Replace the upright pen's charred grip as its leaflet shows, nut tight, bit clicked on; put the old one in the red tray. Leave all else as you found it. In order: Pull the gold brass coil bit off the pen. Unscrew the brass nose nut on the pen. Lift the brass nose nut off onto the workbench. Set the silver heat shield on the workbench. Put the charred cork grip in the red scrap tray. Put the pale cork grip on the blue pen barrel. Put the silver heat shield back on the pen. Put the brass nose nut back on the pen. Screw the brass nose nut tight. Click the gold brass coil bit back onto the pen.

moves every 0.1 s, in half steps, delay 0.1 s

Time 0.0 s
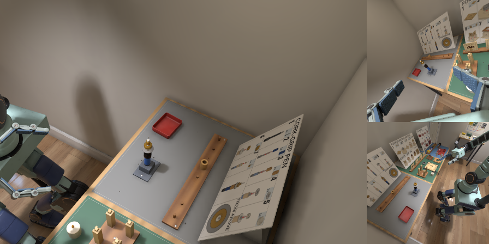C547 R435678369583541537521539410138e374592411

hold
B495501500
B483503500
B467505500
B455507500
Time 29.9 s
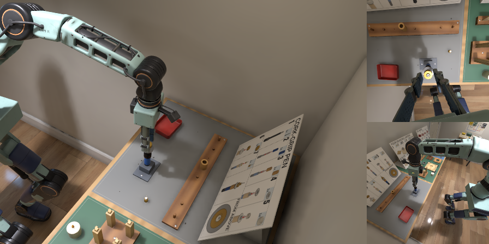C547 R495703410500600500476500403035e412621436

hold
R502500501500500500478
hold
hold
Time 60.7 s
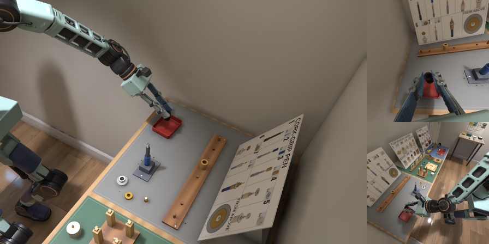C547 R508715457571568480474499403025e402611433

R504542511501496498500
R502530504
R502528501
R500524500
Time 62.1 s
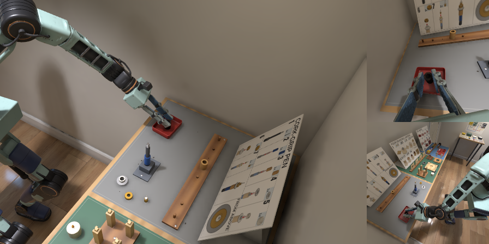C547 R509731460572567484478500403026e410619435

hold
R500496500
R497492500
R492474501500500500503
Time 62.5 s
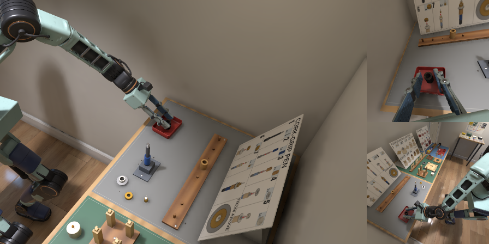C547 R509731460572568484478501403037e410618435

R487448502
R495430493498504499500
R512430474499508502500
R533450449499512502500
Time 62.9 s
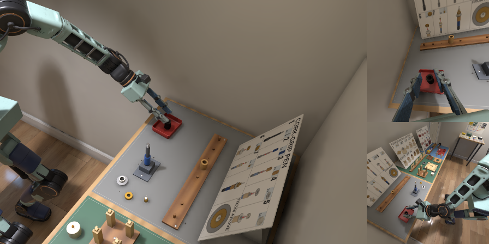C547 R508719459572567482476500403040e403612434

R551476422500514500500
R561504410500514500500e532522469
R564516404498516499500e540532469
R562522406500516497500
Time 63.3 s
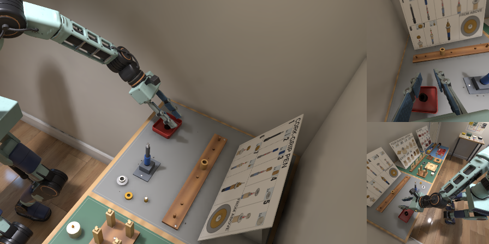C547 R517715445569568476467500405040e406614429

R561522407500516497500
R557522415501514498500
R548522428500512500500
R536516446498508499500
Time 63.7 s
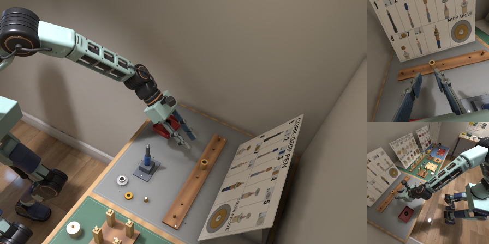C547 R532720423566568467455500411040e417625422

R520508470
R509502487500502497500
hold
R502500501500500500500
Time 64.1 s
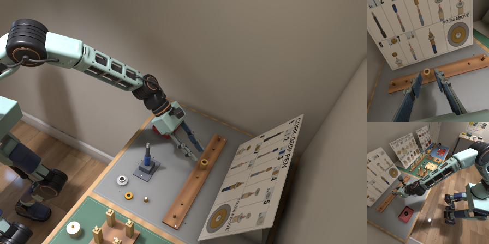C547 R536722417565567465453500412040e419627421

hold
hold
hold
R502504501
R507508501500500500497
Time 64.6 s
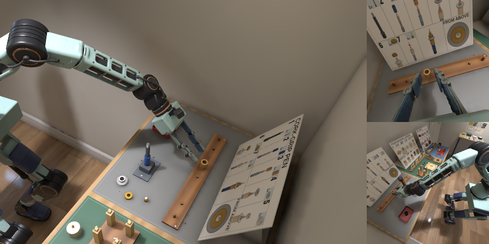C547 R536722417565567465453500412040e419628421

R517516499
R524522494
R526526491
R525524490
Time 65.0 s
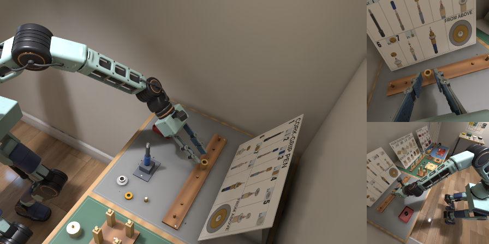C547 R539725417565567465453500412037e421631421

R518518492
R510508495
R503502497
hold
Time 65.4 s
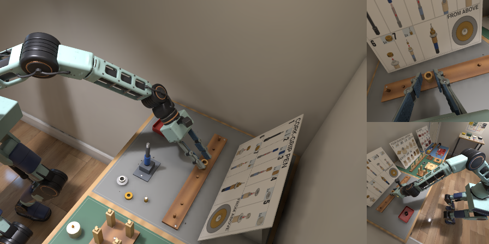C547 R543729415565567465453500412037e424636421

hold
R500500500500500500482
hold
hold
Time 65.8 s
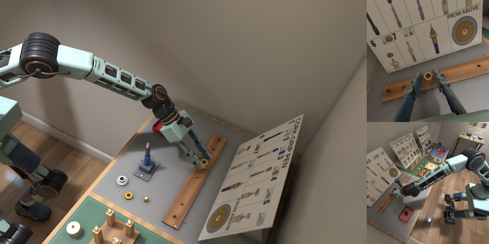C547 R543729415565567465453500412031e424636421

hold
hold
R500500500500500500493
R500500500500500500504
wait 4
R500494500
R500486500
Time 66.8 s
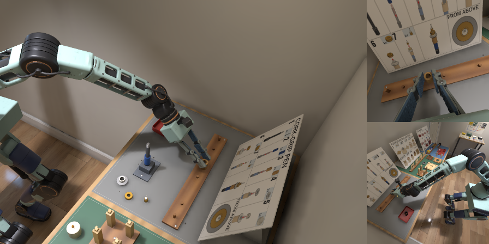C547 R543729415565567465453500412025e424636421

R496466499
R490450499
R471434497
R451428492500502500500
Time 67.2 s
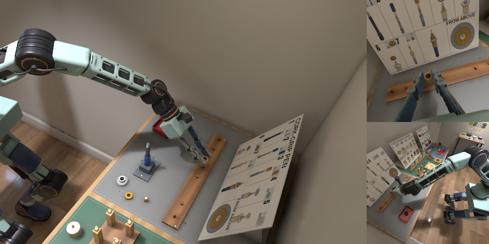C547 R542722415566567465453500412025e422632420

R434424488
R422426486
R412434485
R405444485500504503500
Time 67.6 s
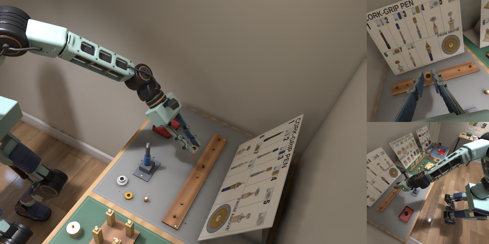C547 R529706413566566465452501412025e408616419

R399454482
R401462483499504502500
R411472484
R425478486500504503500
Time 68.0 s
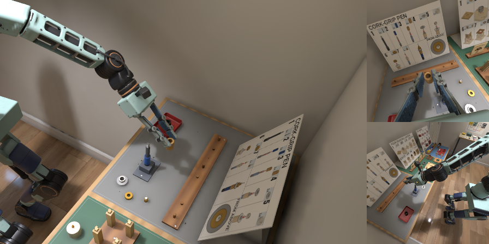C547 R508695409565566463451501413025e389602419

R453488491
R477496496
hold
R497500500
